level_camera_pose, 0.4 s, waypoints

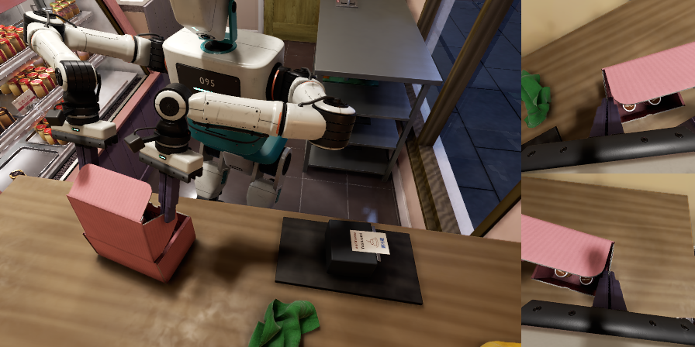R -399 571 489, -10 93 -36, -97 -2 24, 2. L -201 571 408, -17 93 -33, -87 1 50, 2. Base. Camera 767, 1 73 69, 100 -1 0
R400643372490593464403498524002 L450643352483593467413501550002 B500500500

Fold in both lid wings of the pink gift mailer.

R405647375476583449410501544000 L448647358481583448405498531000
